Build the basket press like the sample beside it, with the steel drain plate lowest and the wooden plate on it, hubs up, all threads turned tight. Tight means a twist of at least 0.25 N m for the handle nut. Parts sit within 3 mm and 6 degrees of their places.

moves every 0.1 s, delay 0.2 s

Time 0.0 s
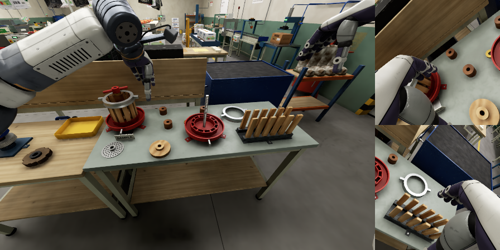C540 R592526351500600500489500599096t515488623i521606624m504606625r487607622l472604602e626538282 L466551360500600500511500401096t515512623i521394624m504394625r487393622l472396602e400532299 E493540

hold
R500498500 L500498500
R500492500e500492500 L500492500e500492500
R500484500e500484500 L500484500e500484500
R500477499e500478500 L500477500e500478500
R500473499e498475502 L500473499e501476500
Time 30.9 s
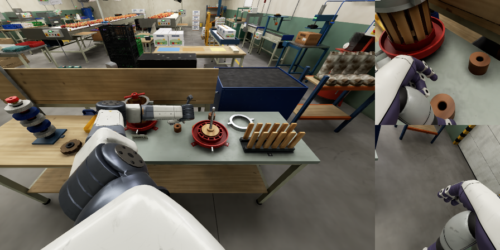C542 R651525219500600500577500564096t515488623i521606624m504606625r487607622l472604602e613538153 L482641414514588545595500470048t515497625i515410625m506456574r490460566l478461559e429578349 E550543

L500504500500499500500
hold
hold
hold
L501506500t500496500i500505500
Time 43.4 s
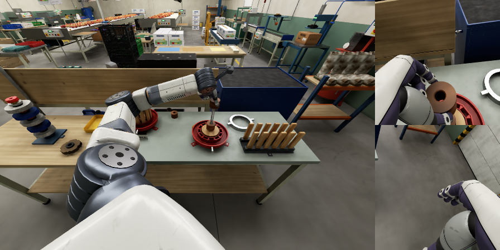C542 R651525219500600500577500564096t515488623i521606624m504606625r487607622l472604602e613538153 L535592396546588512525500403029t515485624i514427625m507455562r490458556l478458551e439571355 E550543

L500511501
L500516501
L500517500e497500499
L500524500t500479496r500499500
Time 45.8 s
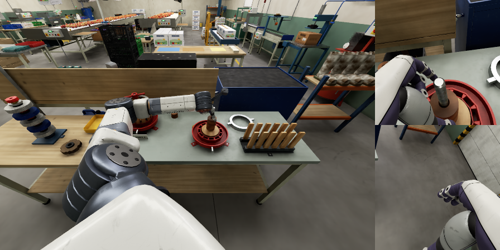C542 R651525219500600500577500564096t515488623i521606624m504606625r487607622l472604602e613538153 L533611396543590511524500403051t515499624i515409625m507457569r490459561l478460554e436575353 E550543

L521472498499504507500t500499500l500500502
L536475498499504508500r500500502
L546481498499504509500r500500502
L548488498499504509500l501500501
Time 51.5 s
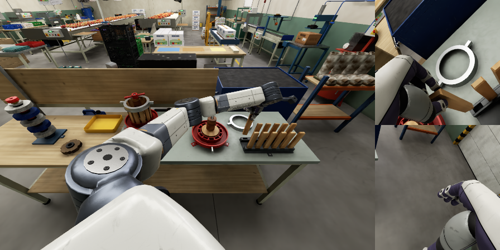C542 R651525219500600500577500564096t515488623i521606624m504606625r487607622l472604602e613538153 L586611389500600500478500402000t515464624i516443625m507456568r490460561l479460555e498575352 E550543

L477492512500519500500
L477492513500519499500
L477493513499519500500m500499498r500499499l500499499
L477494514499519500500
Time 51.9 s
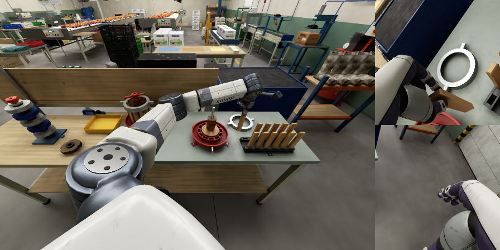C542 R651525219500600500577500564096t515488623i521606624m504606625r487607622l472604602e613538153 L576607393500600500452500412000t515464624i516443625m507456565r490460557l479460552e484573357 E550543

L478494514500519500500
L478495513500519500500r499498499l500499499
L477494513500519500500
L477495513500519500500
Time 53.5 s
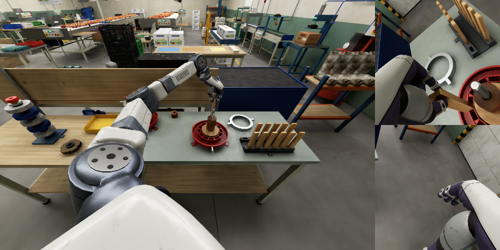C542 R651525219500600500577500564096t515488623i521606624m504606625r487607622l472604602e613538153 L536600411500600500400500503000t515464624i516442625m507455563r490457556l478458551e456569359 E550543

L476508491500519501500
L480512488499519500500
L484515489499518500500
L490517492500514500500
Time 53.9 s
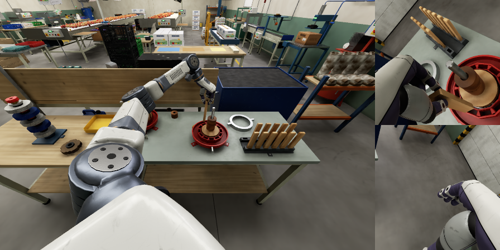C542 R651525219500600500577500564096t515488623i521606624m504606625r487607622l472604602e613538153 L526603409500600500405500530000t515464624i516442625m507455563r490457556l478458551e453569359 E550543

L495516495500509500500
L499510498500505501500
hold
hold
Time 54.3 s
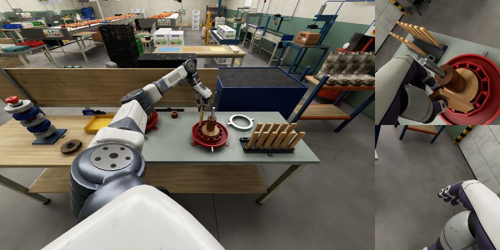C542 R651525219500600500577500564096t515488623i521606624m504606625r487607622l472604602e613538153 L521609405501600500413501549000t515464624i516442625m507455563r490457556l478458551e452571358 E550543

hold
hold
L500501499500499500500
L500503498500497500500
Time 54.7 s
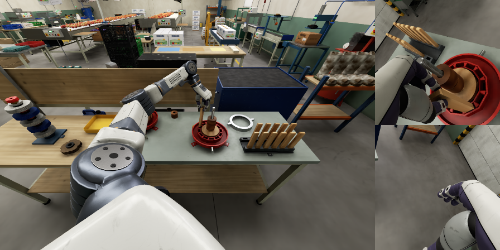C542 R651525219500600500577500564096t515488623i521606624m504606625r487607622l472604602e613538153 L521610405500600500414500551000t515464624i516442625m507455563r490457556l478458551e452572358 E550543

L500504499500497500500
L500504500
L500505500
L499506500500500499500
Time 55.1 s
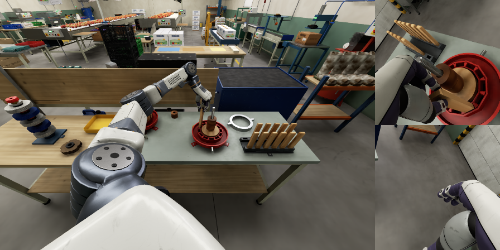C542 R651525219500600500577500564096t515488623i521606624m504606625r487607622l472604602e613538153 L521611405500600500412500548000t515464624i516442625m507455563r490457556l478458551e451572358 E550543

L499506500
L499505500
L500505500
L500505500
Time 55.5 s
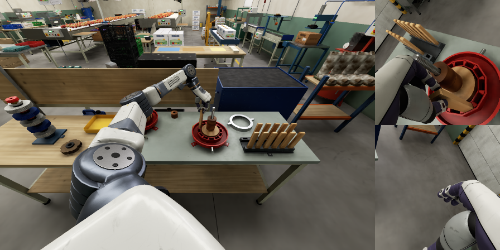C542 R651525219500600500577500564096t515488623i521606624m504606625r487607622l472604602e613538153 L521614404501600500412500548000t515464624i516442625m507455563r490457556l478458551e450573358 E550543

L499506500499500499500
L499506500
L499506501
L500505501
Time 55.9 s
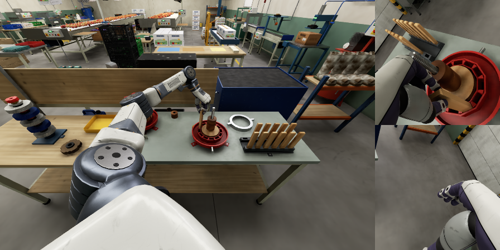C542 R651525219500600500577500564096t515488623i521606624m504606625r487607622l472604602e613538153 L521616405501600499412501548000t515464624i516442625m507455563r490457556l478458551e450574357 E550543

L500505500
L500505500
L500504500
hold
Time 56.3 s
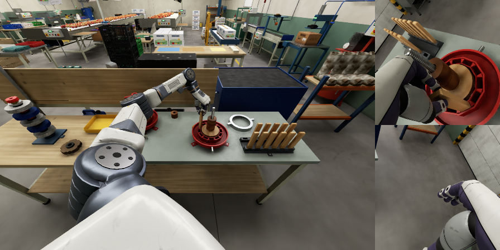C542 R651525219500600500577500564096t515488623i521606624m504606625r487607622l472604602e613538153 L521618405501600499412502548000t515464624i516442625m507455563r490457556l478458551e451575357 E550543

hold
L500501500t501492498i501508498
L500500500t501500500i500501500
Lt500502500i500498500
L499497500t500504500i500496500
L500487500t500508500i500492500m500500502r500501502l500501501
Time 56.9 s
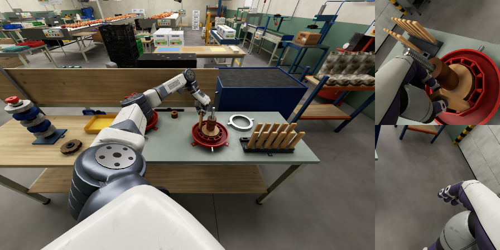C542 R651525219500600500577500564096t515488623i521606624m504606625r487607622l472604602e613538153 L521619405501600499412502548002t515465624i516442625m507455563r490457556l478458551e450575357 E550543

L500475501500499499500t500508500i499492500m500501505r501503503l501503503
L501469501500494499500m500501504r500502506l500501504
L501469501499488499500m500501506r500501504l501501506
L505470502498484499500m499499504r500500503l501501505e489487500
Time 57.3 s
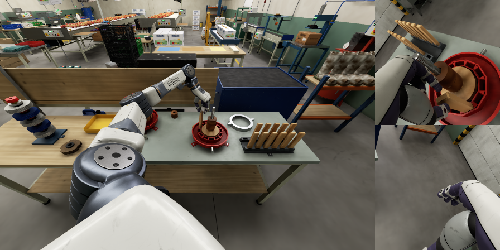C542 R651525219500600500577500564096t515488623i521606624m504606625r487607622l472604602e613538153 L521612405502600499412502547013t515473624i516434625m507456566r490459558l478460553e450573357 E550543

L509471504497482499500m499499504r500500502e494488501
L516476503497481499500m500500502r500500502l500500502
L522481500497481499500m500500502r500500502
L527486497498481498500m500500502r500500502l500500501
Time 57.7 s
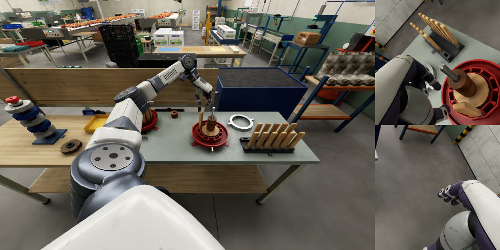C542 R651525219500600500577500564096t515488623i521606624m504606625r487607622l472604602e614538153 L524600406504600497403504525016t515474624i515432625m506456571r490460563l479461558e447569358 E550543

L528491494498481498500m500500502r500500502
L528495491498481499500r500500502
L528498489497481499500
L529500488497481498500
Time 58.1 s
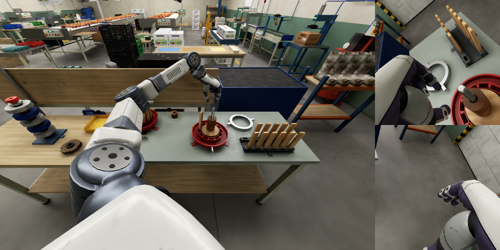C542 R651525219500600500577500564096t515488623i521606624m504606625r487607622l472604602e613538153 L534594404507600495400507498015t515475624i515432625m506456573r490460565l478461559e447568358 E550543

L528501487498481498500
L528501486498481499500
L527502485498481499500
L527502485497481498500
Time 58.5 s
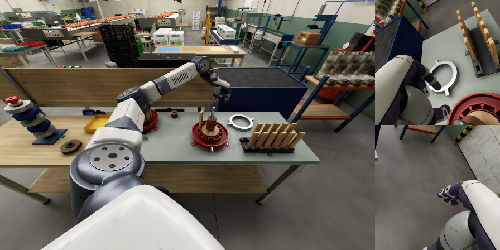C542 R651525219500600500577500564096t515488623i521606624m504606625r487607622l472604602e613538153 L546594399510599494405508471015t515475624i515432625m506456574r490460566l478461559e449569358 E550543

L526503485497481498500
L526504484497481498500
L525505484498481499500
L526505483498481499500e521502502
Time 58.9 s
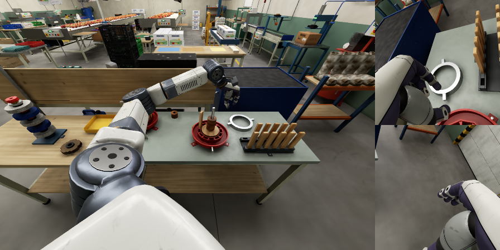C542 R651525219500600500577500564096t515488623i521606624m504606625r487607622l472604602e613538153 L559596392514599493418508443015t515475624i515432625m506456574r490460566l478461559e455571359 E550543

L526505483498481499500
L525506483497481499500
L524507483497481498500
L524507483498481498500
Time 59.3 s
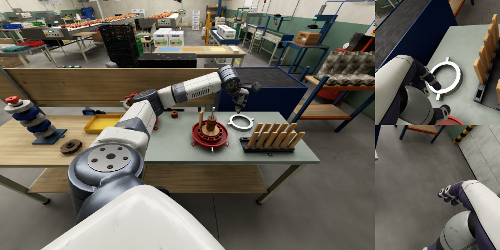C542 R651525219500600500577500564096t515488623i521606624m504606625r487607622l472604602e613538153 L568598385517598494434507425015t515475624i515432625m506456574r490460566l478461559e462572359 E550543

L524509483498481499500
L524510483497482499500
L523512483497481499500
L522515484497481499500
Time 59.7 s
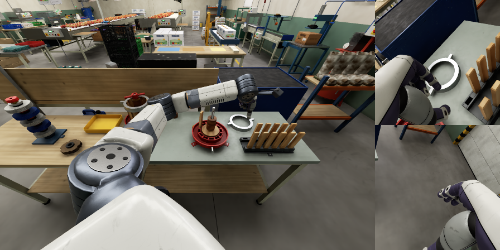C542 R651525219500600500577500564096t515488623i521606624m504606625r487607622l472604602e613538153 L578601378521598496457505410015t515475624i515432625m506456574r490460566l478461559e475575358 E550543

L520517485498481499500
L516521488498482499500
L512524491498483499500
L507526495498487499500e514509492
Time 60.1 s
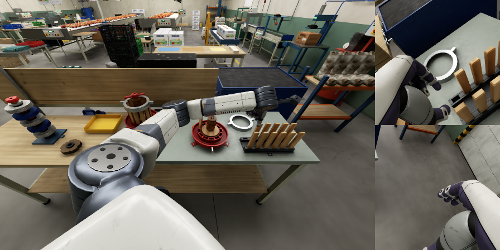C542 R651525219500600500577500564096t515488623i521606624m504606625r487607622l472604602e613538153 L587607372523597498483502401015t515475624i515432625m506456574r490460566l478461559e489579354 E550543

L503523498499492500500
L500513500
hold
hold
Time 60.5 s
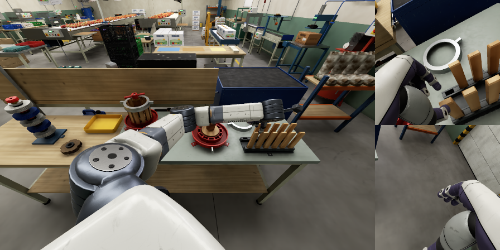C542 R651525219500600500577500564096t515488623i521606624m504606625r487607622l472604602e613538153 L590617370524597500499500400015t515475624i515432625m506456574r490460566l478461559e495583351 E550543

hold
L500510500t500496500i500505500
L500519499
L500523499t500496500i500505500
L500518500t500496500i500505500
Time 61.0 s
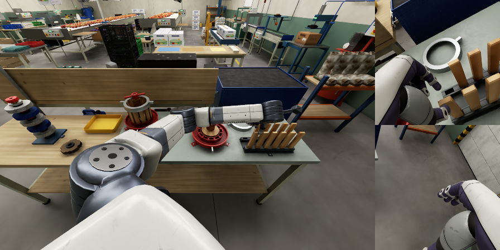C542 R651525219500600500577500564096t515488623i521606624m504606625r487607622l472604602e613538153 L590618370524597500499500400014t515474624i515432625m506456574r490460566l478461559e495584350 E550543

L500512500i501505500
Lt500497500i501505500
Lt500497500i501505500
Lt500496500
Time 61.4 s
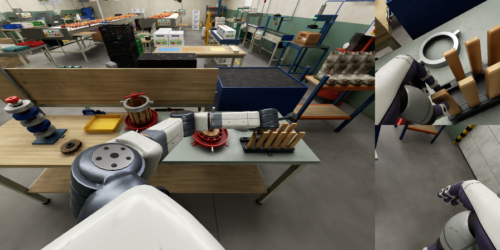C542 R651525219500600500577500564096t515488623i521606624m504606625r487607622l472604602e613538153 L590626370524597500499500400006t515469624i516439626m506456574r490460566l478461559e495588349 E550543

Li500501500
L500498500t500495499i500506498r500500499
L500487500t501490496i502513495m500500497r500500497l501500498
L500476501t501484494i503518493
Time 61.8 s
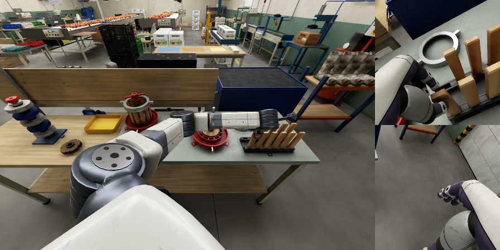C542 R651525219500600500577500564096t515488623i521606624m504606625r487607622l472604602e613538153 L590626370524597500499500400002t515467625i516442626m506456574r490460566l478461559e495588349 E550543

L497470503m500500497r500500497l501499497
L492471507500499500500t502484495m500500497r500500497e495484508
L482472517500497500500m500500497l501500498
L472475526500494500500m500500497r500500497l500500498
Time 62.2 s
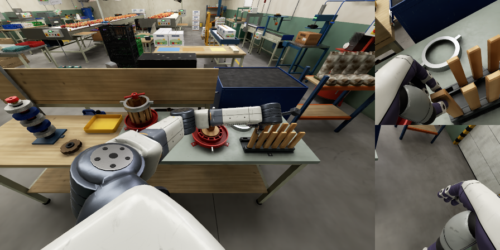C542 R651525219500600500577500564096t515488623i521606624m504606625r487607622l472604602e613538153 L589618370524597500499500400001t515466624i516444625m506456571r490460563l479461557e495585350 E550543

L466479533500491500500
L463483535499490500500m500500497r500499497l500500498
L461486536500489500500
L460489535500489500500m500500497r500499498l500499498e472491508
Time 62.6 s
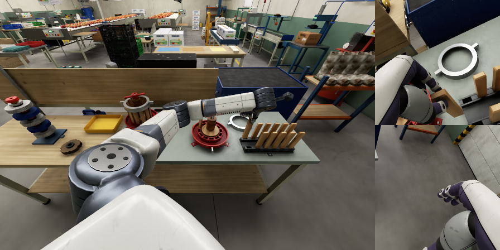C542 R651525219500600500577500564096t515488623i521606624m504606625r487607622l472604602e613538153 L579608380524597502507500400001t515466624i516444625m506456568r490460560l479460555e488580354 E550543

L459492534500489500500e472490507
L457494534500490500500m500499497r500499498l500499498
L455497532500490500500
L454499529500489500500
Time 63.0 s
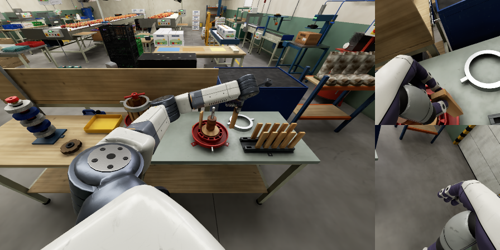C542 R651525219500600500577500564096t515488623i521606624m504606625r487607622l472604602e613538153 L561602397524597506525500403001t515466624i516444625m507456564r490459558l478459552e473576358 E550543

L453502525500489501500r499499499l500499499
L452504521500489501500
L454510514500490500500
L459513509501491500500e467498496
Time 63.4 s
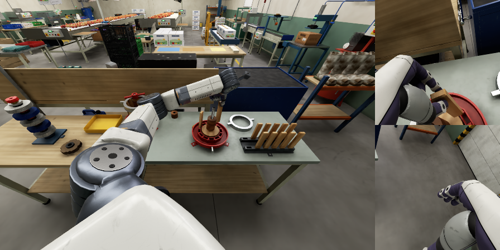C542 R651525219500600500577500564096t515488623i521606624m504606625r487607622l472604602e613538153 L541603409522597509539500408001t515466624i516444625m507455563r490458556l478459551e460575358 E550543

L473517503500494500500e477498497
L487517500500496500500
L496511499
hold
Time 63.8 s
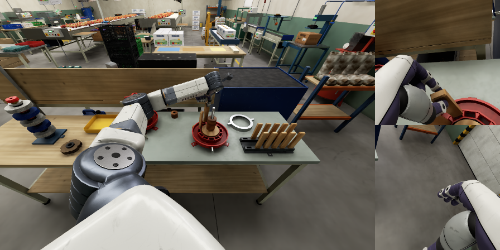C542 R651525219500600500577500564096t515488623i521606624m504606625r487607622l472604602e614538153 L527607412521597512548500413001t515466624i516444625m507455563r490458556l478458551e451574357 E550543

hold
hold
hold
L501500500
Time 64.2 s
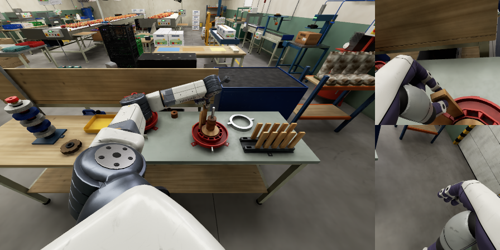C542 R651525219500600500577500564096t515488623i521606624m504606625r487607622l472604602e613538153 L526610412521597512550500413001t515466624i516444625m507455563r490458556l478458551e450575357 E550543

hold
L502500500
hold
hold
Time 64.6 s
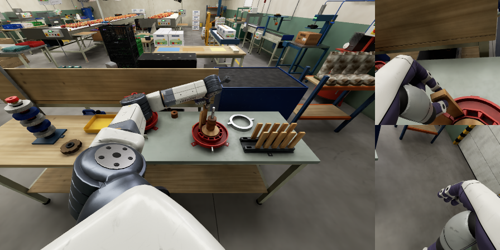C542 R651525219500600500577500564096t515488623i521606624m504606625r487607622l472604602e613538153 L526610412521597512550500413001t515466624i516444625m507455563r490458556l478458551e450575357 E550543

hold
L500501499500499500500
L499502498500498500500
L499502498500496500500
L499502499500496500500
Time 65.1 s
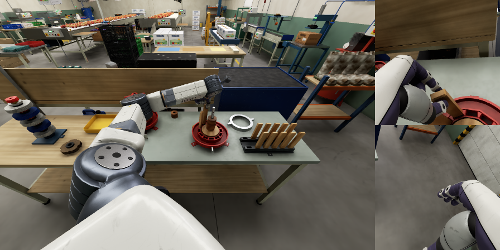C542 R651525219500600500577500564096t515488623i521606624m504606625r487607622l472604602e613538153 L527610412521597512550500414001t515466624i516444625m507455563r490458556l478458551e451575357 E550543

L500503499500497500500
L500504499
L500505500t503484494r500499500
L500505500
